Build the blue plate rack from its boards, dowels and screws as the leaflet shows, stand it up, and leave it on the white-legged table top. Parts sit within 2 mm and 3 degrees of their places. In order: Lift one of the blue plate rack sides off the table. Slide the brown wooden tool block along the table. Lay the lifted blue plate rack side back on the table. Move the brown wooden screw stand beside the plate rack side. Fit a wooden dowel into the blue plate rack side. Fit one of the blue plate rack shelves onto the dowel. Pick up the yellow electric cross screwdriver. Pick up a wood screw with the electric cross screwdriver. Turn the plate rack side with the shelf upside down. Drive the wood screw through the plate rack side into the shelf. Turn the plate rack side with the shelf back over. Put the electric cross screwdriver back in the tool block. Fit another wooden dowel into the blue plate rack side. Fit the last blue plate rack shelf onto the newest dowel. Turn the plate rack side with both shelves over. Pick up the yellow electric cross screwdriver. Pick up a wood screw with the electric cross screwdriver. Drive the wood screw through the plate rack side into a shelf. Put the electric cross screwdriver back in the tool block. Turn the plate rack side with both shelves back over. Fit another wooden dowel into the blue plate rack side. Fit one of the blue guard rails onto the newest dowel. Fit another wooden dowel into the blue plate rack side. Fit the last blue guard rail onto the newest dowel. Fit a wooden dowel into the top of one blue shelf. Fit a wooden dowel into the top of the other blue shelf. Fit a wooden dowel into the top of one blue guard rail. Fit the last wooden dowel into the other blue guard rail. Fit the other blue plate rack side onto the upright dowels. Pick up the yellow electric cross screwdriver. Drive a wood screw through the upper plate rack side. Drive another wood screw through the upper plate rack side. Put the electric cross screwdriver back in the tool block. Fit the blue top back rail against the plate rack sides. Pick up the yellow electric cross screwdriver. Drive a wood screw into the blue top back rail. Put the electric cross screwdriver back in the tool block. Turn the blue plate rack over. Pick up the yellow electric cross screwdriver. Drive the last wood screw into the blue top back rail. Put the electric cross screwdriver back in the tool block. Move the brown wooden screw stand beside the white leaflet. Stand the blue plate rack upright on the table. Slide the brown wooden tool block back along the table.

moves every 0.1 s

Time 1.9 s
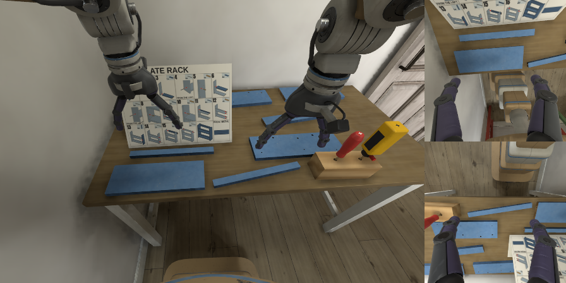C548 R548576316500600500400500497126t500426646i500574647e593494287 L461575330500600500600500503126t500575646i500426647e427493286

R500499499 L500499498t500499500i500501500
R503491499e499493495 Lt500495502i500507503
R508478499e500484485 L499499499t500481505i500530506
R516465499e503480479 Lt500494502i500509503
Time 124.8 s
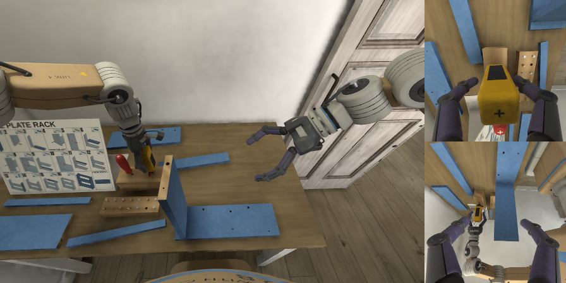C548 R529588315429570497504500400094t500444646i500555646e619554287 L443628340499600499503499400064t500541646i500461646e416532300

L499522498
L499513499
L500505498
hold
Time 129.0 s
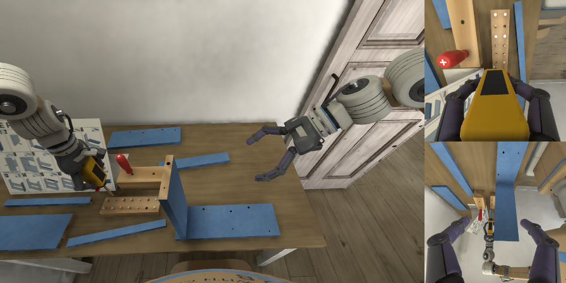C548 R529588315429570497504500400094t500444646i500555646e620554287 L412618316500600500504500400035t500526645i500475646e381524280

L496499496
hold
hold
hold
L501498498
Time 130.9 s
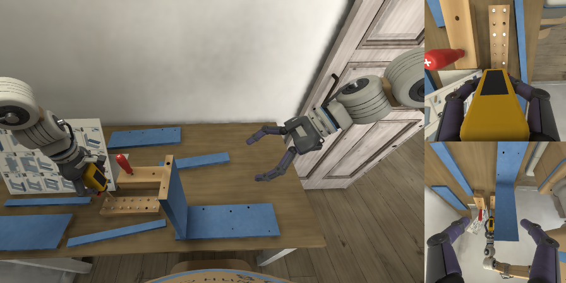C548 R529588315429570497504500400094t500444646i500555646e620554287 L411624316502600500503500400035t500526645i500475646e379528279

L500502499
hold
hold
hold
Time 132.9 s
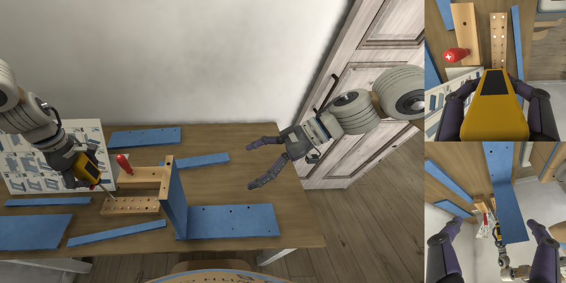C548 R527595313428569496482477404121t500431646i500568646e620557285 L411612316502600500504500400035t500526645i500475646e378523277

R488531492468531502500
R489531491467530501500
R489531491467530501500
R489531491467530502500
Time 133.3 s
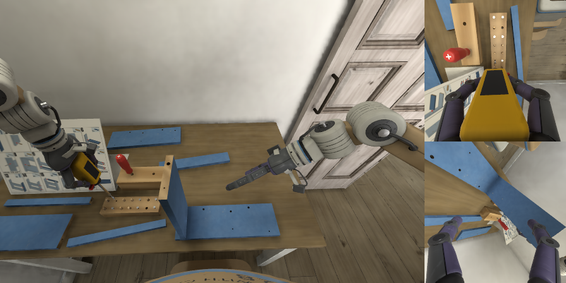C548 R521609310425566496447437444122t500430646i500569646e618569282 L411612316502600500504500400035t500526645i500475646e378523277

R489531491466529502500
R489531491466529501500
R489532491465529501500
R489532491465528502500
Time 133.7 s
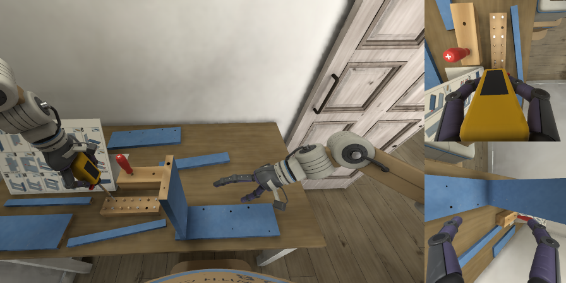C548 R516623307422562496438422508122t500430646i500569646e614579277 L411612316502600500504500400035t500526645i500475646e378523277

R489532491465528502500
R489531492465528501500
R489531492464527501500
R489531492464527501500
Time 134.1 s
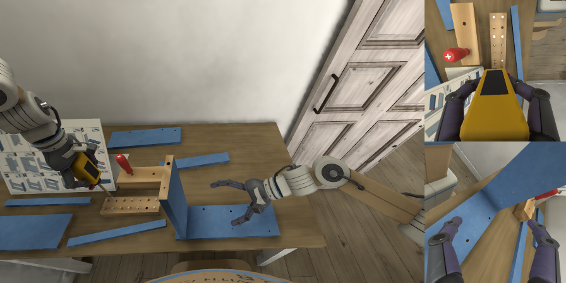C548 R511636304419559496452438562122t500430646i500569646e609589271 L411612316502600500504500400035t500526645i500475646e378523277

R489531491464526501500
R490530491465525501500 Lt500463482i500551467
R492526493470521501500
R493520494476517501500
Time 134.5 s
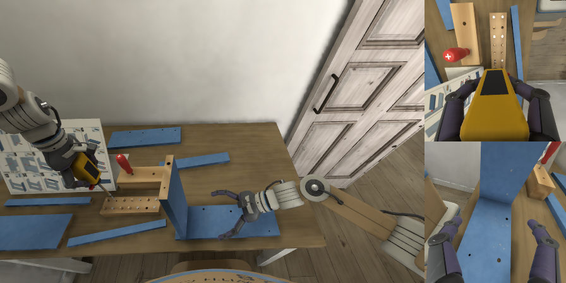C548 R506650301417556496484483597122t500430646i500569646e602597265 L411612316502600500504500400035t500526645i500475646e378523277

R496511496486510500500
hold
hold
hold
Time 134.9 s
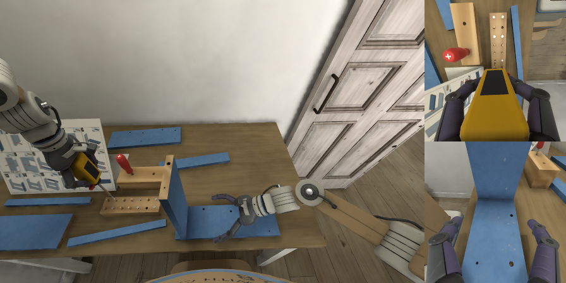C548 R505654300416555497496501600122t500430646i500569646e600599264 L411612316502600500504500400035t500526645i500475646e378523277

hold
hold
L502497500
hold
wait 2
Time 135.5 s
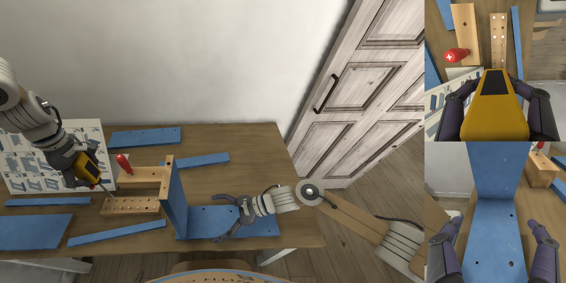C548 R505654300416555497496500600122t500430646i500569646e600599264 L412612316502600500504500400035t500526645i500475646e379523277

R494508499
R487516499
R487517499
R490515499
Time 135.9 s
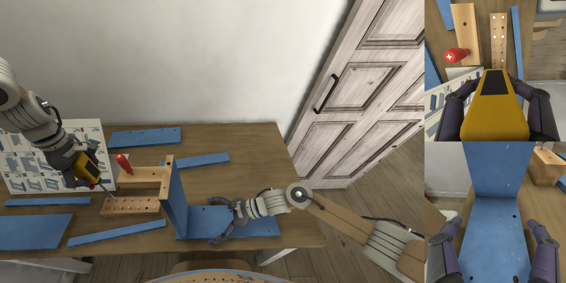C548 R501660300416555497496500600122t500430646i500569646e595601265 L412612316502600500504500400035t500526645i500475646e379523277

R492513499
R494510499
R497505499
hold
